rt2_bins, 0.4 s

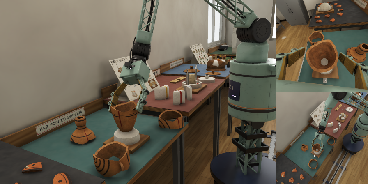R 842 299 883, 37 60 -71, 69 -69 -21, 154. Base. Camera 924 1305 1235, -14 -96 -26, -99 16 -5

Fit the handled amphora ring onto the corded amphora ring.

0 132 127 140 128 127 124 25 128 128 128
